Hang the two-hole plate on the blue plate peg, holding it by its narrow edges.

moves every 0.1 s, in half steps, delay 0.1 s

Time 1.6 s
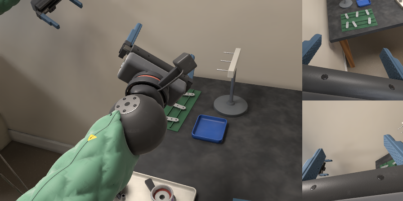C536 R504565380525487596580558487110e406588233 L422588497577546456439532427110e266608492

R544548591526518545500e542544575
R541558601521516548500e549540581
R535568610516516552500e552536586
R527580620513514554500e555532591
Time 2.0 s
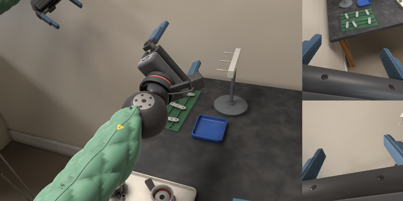C536 R514577400541482589555583492110e414597248 L422589497577546456439532427110e266607492

R515592631509514555500e561526594
R501600638502512555500e564520599
R483606643494510555500e567512600
R470606640488506552500e570502600
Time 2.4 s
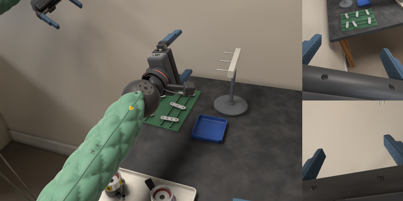C536 R516596427554496584518598493110e425604268 L422589497577546456439532427110e266607492

R456606637481504550500e573494602
R449596623474504543500e573486598
R446582605470502533500e573476591
R447570588467500526500e574468585
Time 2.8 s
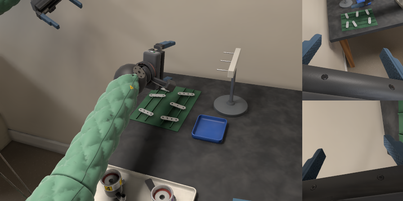C536 R509616453554522581488597481110e437605289 L422589498577546456439532427110e265607491

R450560571462498519500e572462579
R451552556460498513500e571458577
R456544542459496507500e567454573
R462540529457496505500e563450570
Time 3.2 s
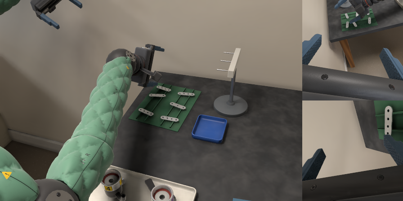C536 R498630469549550572474587457110e451598305 L422589497577546456439532427110e265607491

R465536517456496504500e559448568
R467532508457496501500e557446568
R475528495457496498500e551448562
R480522489456496496500e546446563
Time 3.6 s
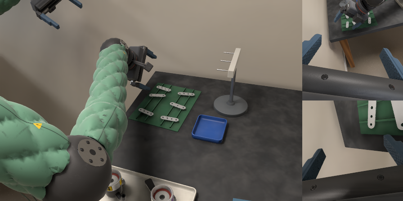C536 R490640474546572552475567430110e463588318 L422589497577546456439532427110e265607491

R485518481456496496500e541448559
R490512478458498495500e537448557
R493510473462498495500e534450552
R498504470464498493500e529454548
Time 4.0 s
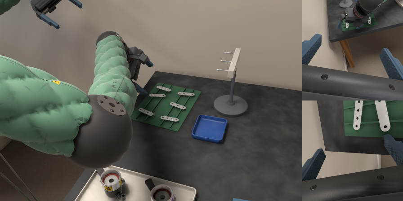C536 R488644470548583529479543412110e471578329 L422589497577546456439532427110e265607491

R501500470467500494500e525456546
R504496468468500493500e522458543
R506494469469500494500e518462541
R506494469472500495500e515466536
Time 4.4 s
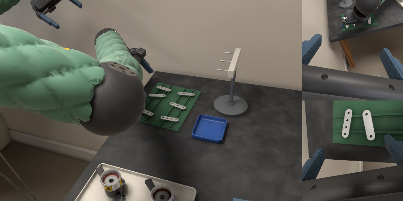C536 R488645465552585512481524405110e477568337 L422589497577546456439532427110e265607491

R508492473477500494500e513468532
R507490475479500495500e511472529
R507490478482502495500e508480526
R505490482485502496500e505484521
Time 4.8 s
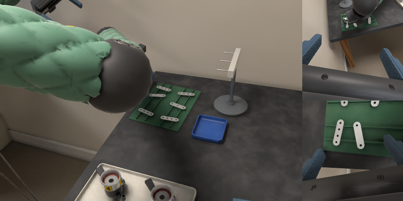C536 R490644459556583495482506402110e481561342 L422589497577546456439532427110e265607491

R504492485491500497500e504488517
R502494489493500497500
hold
hold
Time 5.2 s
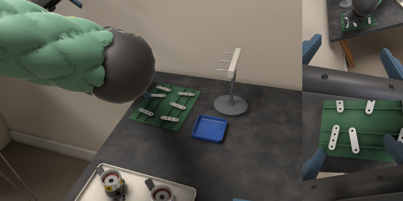C536 R491643456558581489482500402110e482558345 L422589497577546456439532427110e265607491

hold
R499496498
hold
R498494497
hold
R499494496
hold
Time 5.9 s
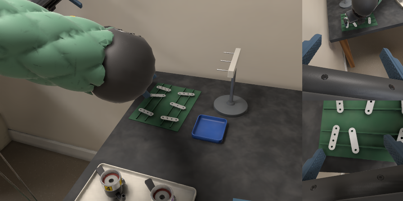C536 R491643456558581489482500402110e482557345 L422589497577546456439532427110e265607491

hold
hold
R497498499500500500460
R497498499500500500460
R499496498500500500460
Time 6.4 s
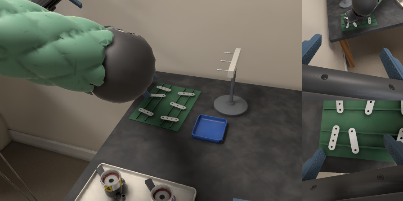C536 R491643456558581489482500402102e482557345 L422589497577546456439532427110e265607491

R499496498500500500460
R499496498501500502464
hold
hold
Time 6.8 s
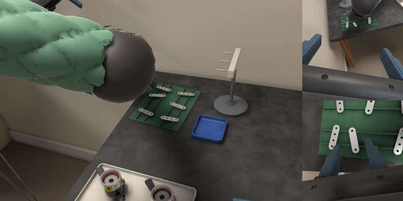C536 R491642456557581489482500402035e482557345 L422589497577546456439532427110e265607491

hold
R507506495
R514516493501500497500
R519524492
R520526494
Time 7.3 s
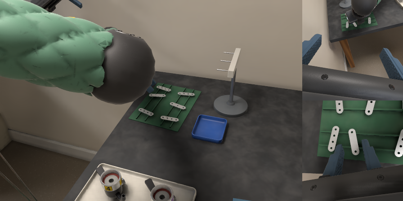C536 R492644456558581489482500402034e482558344 L422589497577546456439532427110e265607491

R520522494
R515518494
R509512496
R505508497
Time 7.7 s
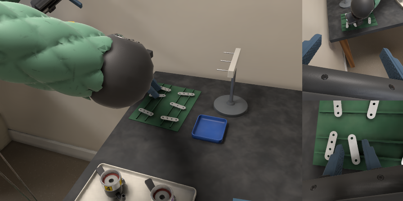C536 R496649455558581489482500402034e481560344 L422589497577546456439532427110e265607491

hold
R501500497
R501498497500500500466
hold
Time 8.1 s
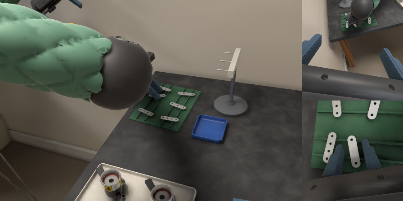C536 R497651455558581489482500402034e481560344 L422589497577546456439532427110e265607491

hold
hold
hold
R494488499
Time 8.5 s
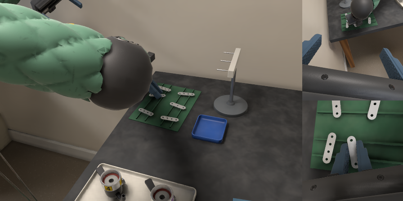C536 R498651455558581489482500402015e481560344 L422589497577546456439532427110e265607491

R492478498
R490468500
R490462500
R488460501
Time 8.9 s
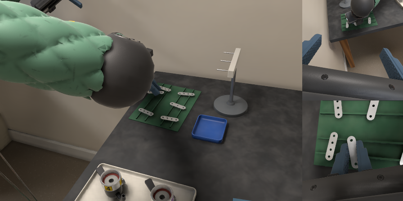C536 R496648455558581489482500402015e481559343 L422589497577546456439532427110e265607491

R490466500
R492480498
hold
R499498498
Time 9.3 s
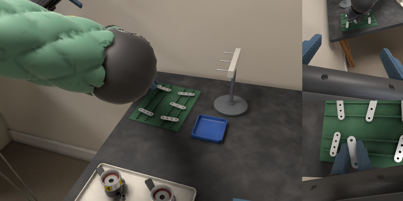C536 R494642455558581489482500402015e483557343 L422589497577546456439532427110e265607491

hold
R499494498
R501482497504506499500
R504470499510512498500
R512462499521524492500e500502490
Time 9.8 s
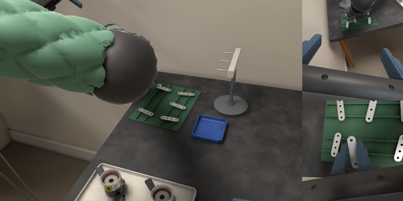C536 R495640455558581489479502402015e483557343 L422589497577546456439532427110e265607491

R518462502534534489500e495512486
R524464503544544486500e489526481
R528468502550552485500e484536480
R530472501552554484500
